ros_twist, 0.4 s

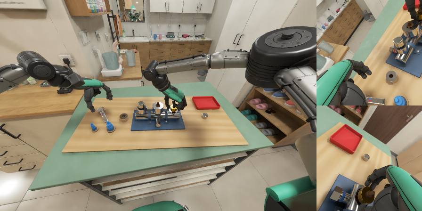R 501 -179 971, 1 -1 -100, -27 -96 0, 39, tips 15 19 124, 24 74 125, 7 74 125, -10 41 66, -21 39 59. L 517 152 1034, -1 0 -100, -81 58 0, 74, tips 15 -2 124, 24 -91 125, 6 -91 125, -10 -40 66, -21 -40 59. Base. Head -11 36. Camera 127 -17 1334, 73 -16 -67, -19 -98 2

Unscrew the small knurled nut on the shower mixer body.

right_twist: {linear: {x: -0.002, y: -0.001, z: 0.001}, angular: {x: 0.00, y: 0.00, z: -0.03}}
right_gripper: {position: 0.032}
right_thumb: {thumb_x: 0.000, thumb_y: 0.012, thumb_z: 0.000}
right_index: {index_x: -0.002, index_y: -0.009, index_z: 0.000}
right_middle: {middle_x: 0.000, middle_y: -0.012, middle_z: 0.000}
right_ring: {ring_x: 0.000, ring_y: 0.000, ring_z: 0.000}
right_little: {little_x: 0.000, little_y: 0.000, little_z: 0.000}
left_twist: {linear: {x: 0.000, y: 0.000, z: 0.000}, angular: {x: 0.00, y: 0.00, z: 0.00}}
left_gripper: {position: 0.074}
left_thumb: {thumb_x: 0.000, thumb_y: 0.000, thumb_z: 0.000}
left_index: {index_x: 0.000, index_y: 0.000, index_z: 0.000}
left_middle: {middle_x: 0.000, middle_y: 0.000, middle_z: 0.000}
left_ring: {ring_x: 0.000, ring_y: 0.000, ring_z: 0.000}
left_little: {little_x: 0.000, little_y: 0.000, little_z: 0.000}
cmd_vel: {linear: {x: 0.000, y: 0.000}, angular: {z: 0.000}}
head: {pan: 0.00, tilt: 0.00}
